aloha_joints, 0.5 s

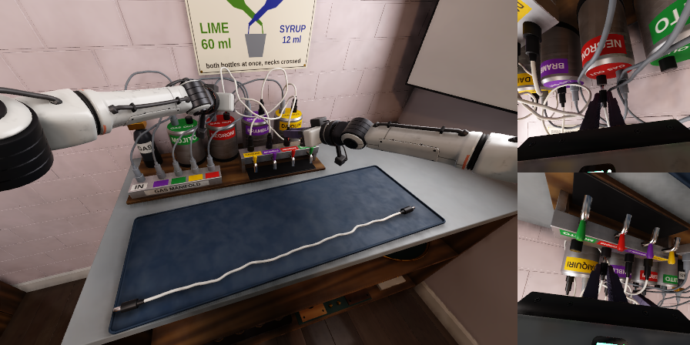R joints 90 43 -104 77 65 -11 30, 753 -184 140, 81 43 -40, -47 88 0, 16. L joints 101 6 -115 49 57 -28 64, 832 40 219, 89 -19 -40, 21 98 0, 16. Torso joints 313. Base. Camera 154 -9 472, 76 -8 -65, -11 -99 0
[1.760, 0.112, -2.005, 0.849, 0.998, -0.489, 1.123, 0.12, 1.576, 0.752, -1.822, 1.344, 1.140, -0.195, 0.520, 0.12, 0.313, 0.000, 0.000, 0.000]

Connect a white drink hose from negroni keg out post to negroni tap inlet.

[1.727, 0.091, -2.002, 0.801, 1.039, -0.478, 1.073, 0.00, 1.577, 0.730, -1.865, 1.314, 1.196, -0.176, 0.486, 0.00, 0.313, 0.000, 0.000, 0.000]
